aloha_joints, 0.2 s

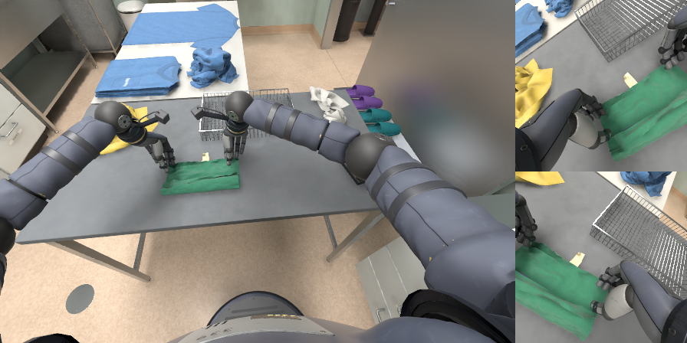R joints 66 9 -75 69 57 -76 59, 579 41 888, -39 15 -91, 92 6 -39, 27, tips 15 26 125, 21 68 125, 4 68 125, -13 68 122, -28 71 109. L joints 53 43 -56 84 63 -77 35, 569 233 888, -40 -16 -90, -92 5 39, 28, tips 15 -25 125, 21 -68 125, 4 -68 125, -12 -69 121, -28 -71 109. Torso joints 737. Base. Head -6 54. Camera 123 -7 1438, 58 -6 -81, -10 -99 0
[0.920, 0.742, -0.970, 1.472, 1.101, -1.350, 0.603, 0.29, 0.015, -0.025, 0.125, 0.021, -0.068, 0.125, 0.004, -0.068, 0.125, -0.012, -0.069, 0.121, -0.028, -0.071, 0.109, 1.149, 0.158, -1.310, 1.204, 0.994, -1.323, 1.024, 0.29, 0.015, 0.026, 0.125, 0.021, 0.068, 0.125, 0.004, 0.068, 0.125, -0.013, 0.068, 0.122, -0.028, 0.071, 0.109, 0.737, 0.000, 0.000, 0.000, -0.102, 0.948]

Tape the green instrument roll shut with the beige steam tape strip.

[0.880, 0.782, -0.958, 1.560, 1.032, -1.267, 0.653, 0.29, 0.015, -0.025, 0.125, 0.021, -0.068, 0.125, 0.004, -0.069, 0.125, -0.012, -0.069, 0.121, -0.027, -0.071, 0.109, 1.138, 0.193, -1.330, 1.297, 0.894, -1.277, 1.093, 0.29, 0.015, 0.025, 0.125, 0.021, 0.068, 0.125, 0.004, 0.068, 0.125, -0.013, 0.068, 0.122, -0.028, 0.071, 0.109, 0.737, 0.000, 0.000, 0.000, -0.105, 0.947]
